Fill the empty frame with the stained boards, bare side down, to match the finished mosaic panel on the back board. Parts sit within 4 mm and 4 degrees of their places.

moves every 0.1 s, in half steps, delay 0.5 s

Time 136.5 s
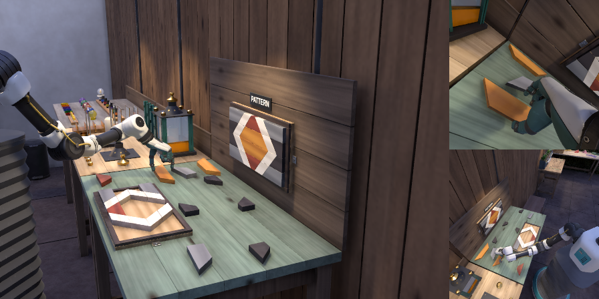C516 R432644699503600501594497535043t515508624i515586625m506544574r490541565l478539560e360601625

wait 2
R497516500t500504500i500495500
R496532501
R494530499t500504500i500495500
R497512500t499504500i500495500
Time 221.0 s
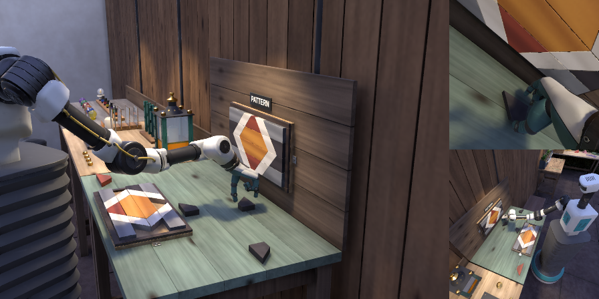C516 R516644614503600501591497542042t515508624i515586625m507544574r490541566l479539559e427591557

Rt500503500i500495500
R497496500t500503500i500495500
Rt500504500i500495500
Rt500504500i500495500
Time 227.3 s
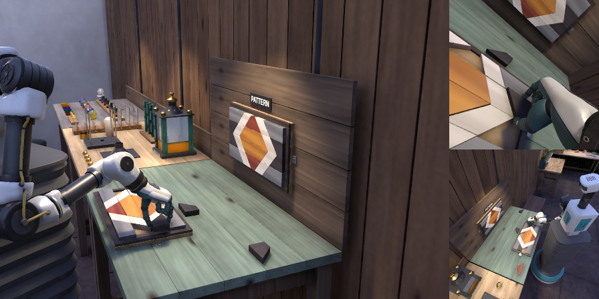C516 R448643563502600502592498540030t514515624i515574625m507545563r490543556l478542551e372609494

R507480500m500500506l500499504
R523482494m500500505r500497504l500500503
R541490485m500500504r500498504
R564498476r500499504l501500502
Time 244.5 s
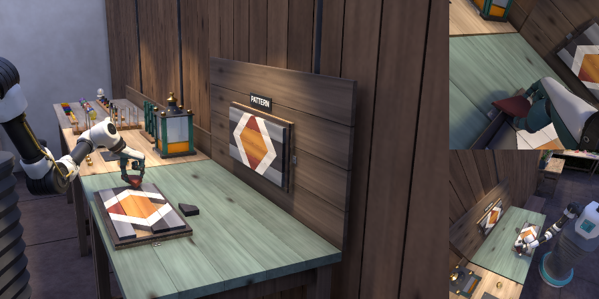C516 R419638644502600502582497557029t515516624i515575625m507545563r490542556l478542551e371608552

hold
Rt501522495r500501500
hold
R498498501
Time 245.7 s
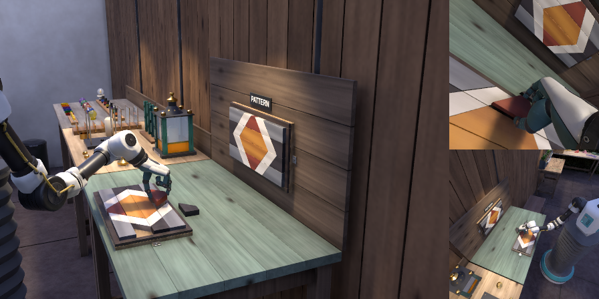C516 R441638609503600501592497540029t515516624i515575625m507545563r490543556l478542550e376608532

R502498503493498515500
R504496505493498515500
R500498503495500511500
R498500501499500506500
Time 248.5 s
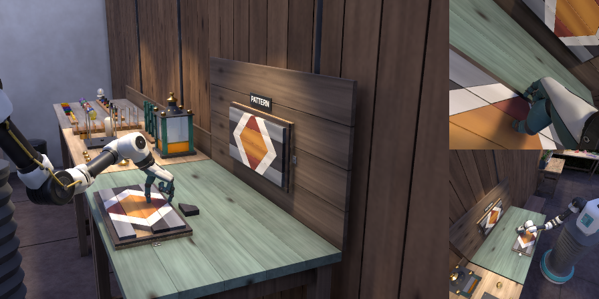C516 R442643610490599496591510540043t515507624i515585625m507544568r490542559l478540553e380605535

R583498482506504488500l500500501
R579498483506502488500
R558502485503502490500
R539504489503502493500
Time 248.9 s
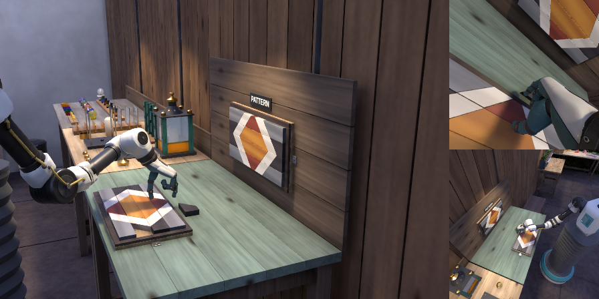C516 R448640609493600497592508540042t515508624i515586625m507544574r490540565l479539558e385603534

R518502494
hold
hold
hold
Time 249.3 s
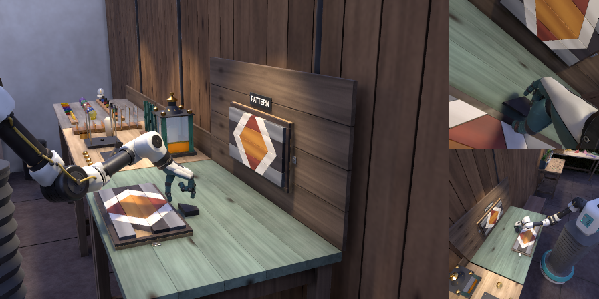C516 R464640605500600500593500538042t515508624i515586625m507544574r490540566l479539559e393600532

hold
R497524500t500505500i500495500
R497550500
R496546498499502498500i500495500
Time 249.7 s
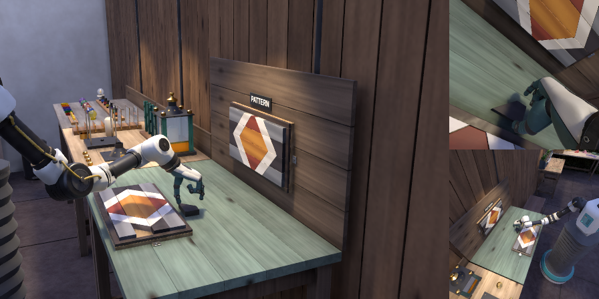C516 R468641604502600501593498537042t515508624i515586625m507544574r490540566l479539559e394600532

R497518500t500504500i500495500
R497500500i500495500
Rt500503500i500495500
Rt500504500i500495500
Rt501500500i500499500
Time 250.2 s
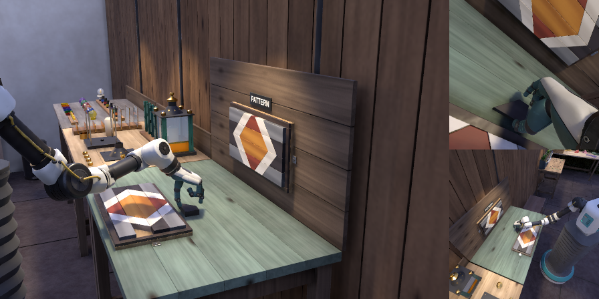C516 R468648604502600501593498537036t515512624i515582625m507544574r490540566l479539559e392600533

Rt501508499i501492499m500500499r500500499l500500499
R497494500t501516498i502484497m500500497r500500497l501500497
R497488500t502522496i503479495
R497478500t501521496m500500497r500500497l501501497
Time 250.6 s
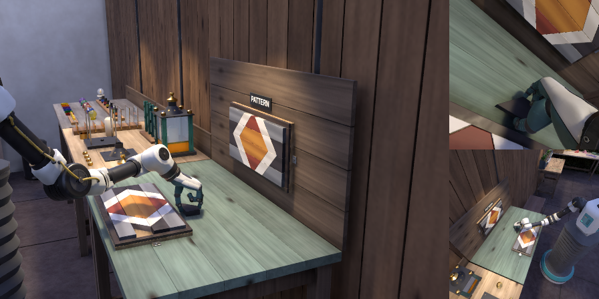C516 R468649604503600501593497536031t515514624i515577625m507544574r490540566l479539559e392600533

R499466498t501523495i502478495m500500497r500500497l501500497
R496456498m500500497r500500497l500500498
R493452493m500500497r500500497l500500498
R489454485500498500500
R479470468t502522496m500500497r500501497l500501498
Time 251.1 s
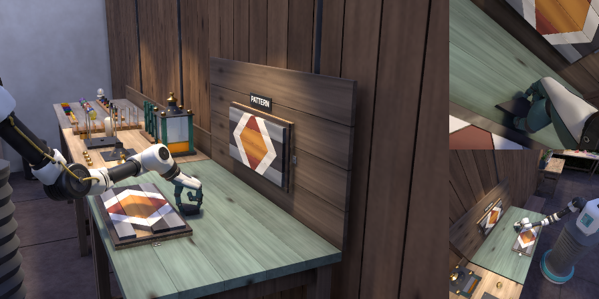C516 R468648604503600501593497536028t515516624i516575625m507544571r490540563l479539556e392600533

R465486451
R449496429m500500497
R440496413500498500500m500501498r499501499l500501499
R433498403
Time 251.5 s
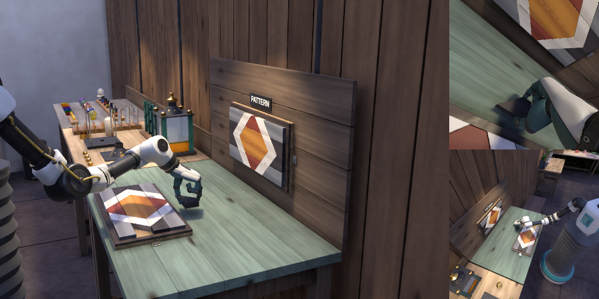C516 R467640603503600501593497536028t515517624i514575625m507544567r490540559l479539554e393601530

R432496401500496500500
R433498403m500501499r500501499l500501499
R434498405
R438500414500498503500
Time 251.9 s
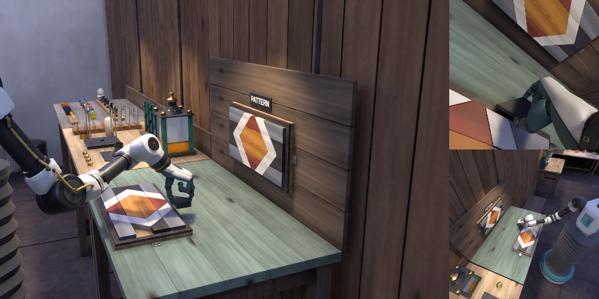C516 R459638591503600501593497537028t515517624i514575625m507544564r490541557l479540552e391605514

R445500424
R459502443498498501500
R471502459
R484502482
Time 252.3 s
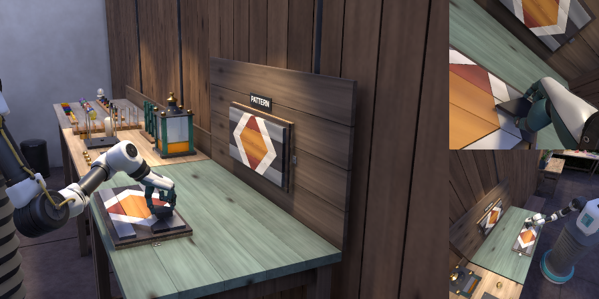C516 R446638571503600501592496539029t515517624i514575625m507545563r490542556l478542551e389605488

hold
R498498504
hold
hold
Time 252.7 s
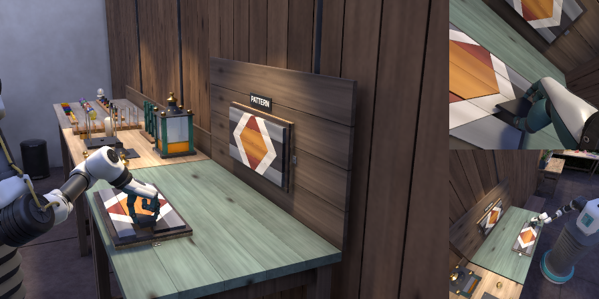C516 R437639558503600501592497540029t515517624i514575625m507545562r490542556l478542551e389599471

Rt500522496r500501500
hold
R498498504
R499498506
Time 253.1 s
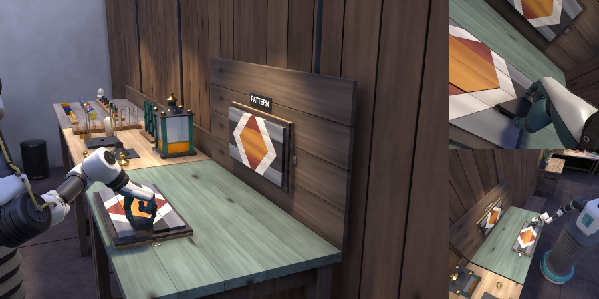C516 R437639558503600501592497540029t515517624i514575625m507545562r490542556l478542551e389598470

hold
hold
hold
R497500500503500500500
R497504500503502500500
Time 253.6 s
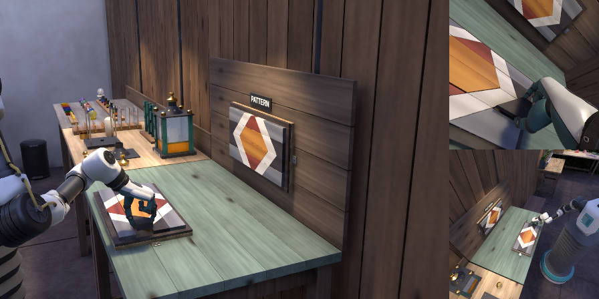C516 R437639558502600501592497540029t514516624i514575625m507545562r490543556l478542551e389599471

R497506500
R497508502
R497506502500500500500
R498506504t502522495
R500504503
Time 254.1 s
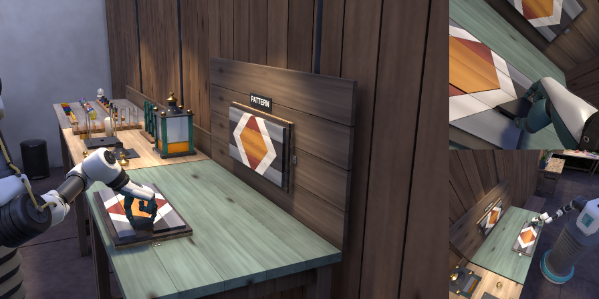C516 R437640558502600502592497540029t514516624i514575625m507545562r490543556l478542551e389598470

R498504504
R498502504
R498502504
hold
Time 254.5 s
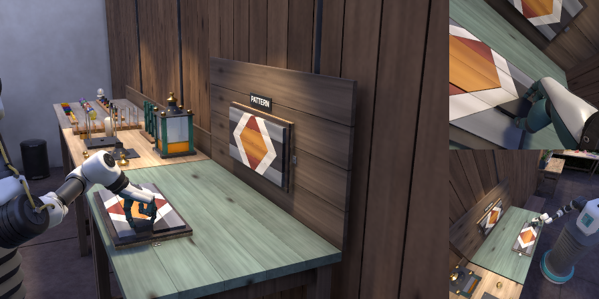C516 R436641558502600502592497539029t514516624i514575625m507545562r490543556l478542551e387599470

hold
hold
Rt501511498i501489498
Rt500500501i500499500
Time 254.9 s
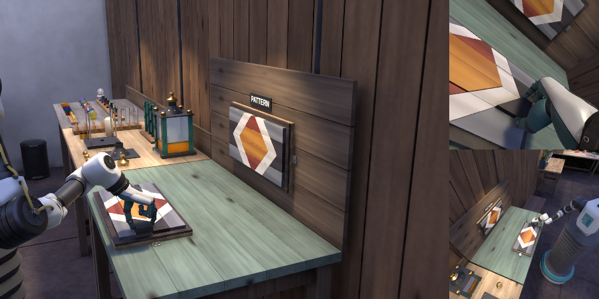C516 R436643558502600502592497539029t514517624i514575625m507545562r490543556l478542551e386600471

Rt500498500i500502500
Rt500497500i500504500
R497496502t500491499i500511500m500499503r500499502l500499501
R497494502t501480500i501522500m500499506r500500504l501497503
R498486501t501477499i501525498r500498506l500499504
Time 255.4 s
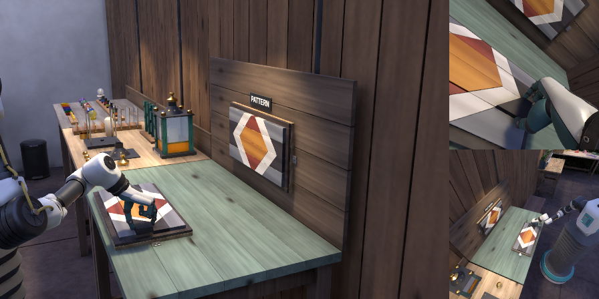C516 R436643558502600502592497539030t514515624i514575625m507545562r490543556l478542551e386600471

R500474503t501483499i501517498m500500506r500499503l500499503
R507456507m500500505r500500502l501499505
R517442513498500501500m500499505r500500502
R534428523l501500504
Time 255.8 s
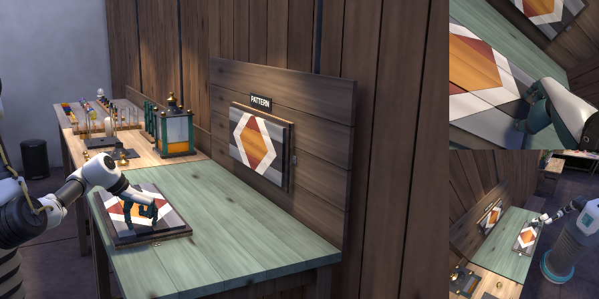C516 R436642558502600502592497539047t514505624i514589626m507544565r490542558l478541552e386600471

R551422533r500500502
R565422539498500501500r500500502
R573426543497500502500
R570438543r500499501
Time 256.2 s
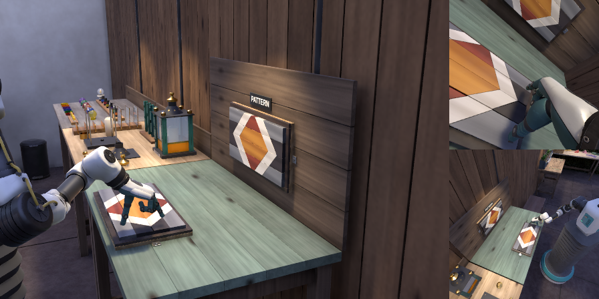C516 R438635559502600502592497539072t515488623i515606624m507544572r490542562l479539558e393596470

R561452540498500501500
R543470528r500499501
R527482520500500500500
R511492509500500500500
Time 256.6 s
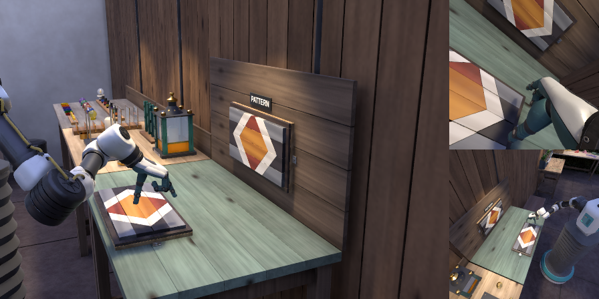C516 R450621566501600501592499539072t515488623i515606624m507543574r490541565l479539560e411585476

hold
hold
hold
hold
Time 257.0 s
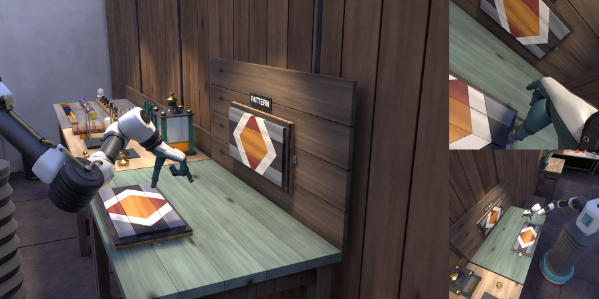C516 R460614572500600500592500539072t515488623i515606624m507543574r490540566l479539560e415585486

hold
hold
hold
hold
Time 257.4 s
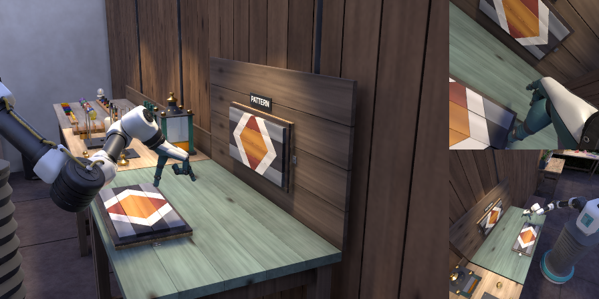C516 R460614572499600500592500539072t515488623i515606624m507543574r490540566l479539560e415585486

hold
R498496501
hold
hold
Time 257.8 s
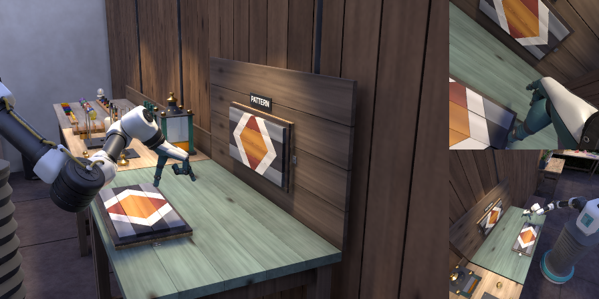C516 R460614572500600500592500539072t515488623i515606624m507543574r490540566l479539560e415585486

hold
hold
hold
hold
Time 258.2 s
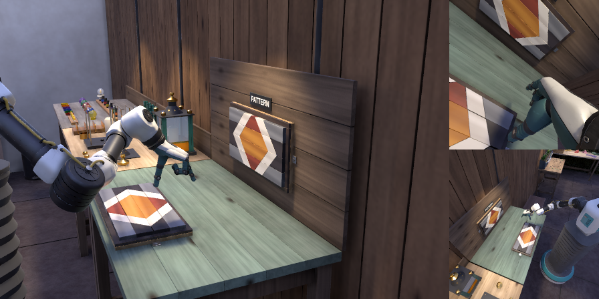C516 R460614572500600500592500539072t515488623i515606624m507543574r490540566l479539560e415585486

done
